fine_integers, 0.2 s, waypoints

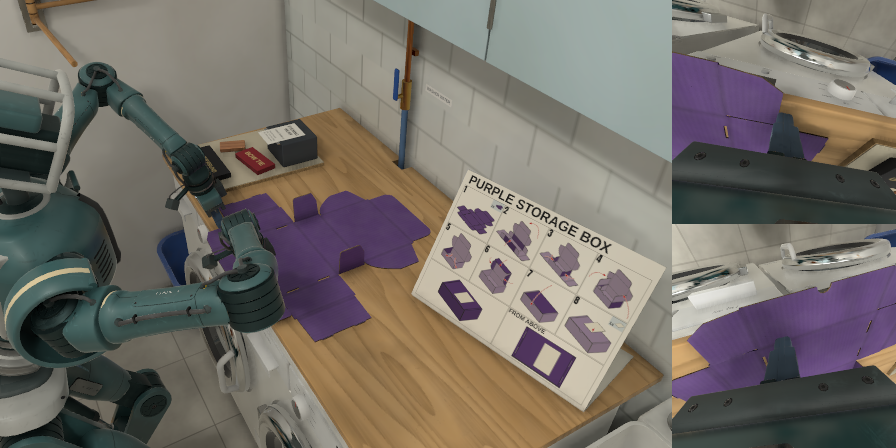R 433 -69 40, 25 25 -94, -8 97 23, 0. L 431 198 14, 25 1 -97, -1 100 0, 0. Base. Camera 90 -1045 980, 38 70 -61, 88 -48 0
43304,-6931,3951,-746,28594,3564,0,43069,19848,1414,-196,28883,79,0,0,0,0

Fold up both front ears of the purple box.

43414,-6308,2151,-791,28571,3634,0,43179,19859,1273,-200,28874,73,0,21,-2,-4
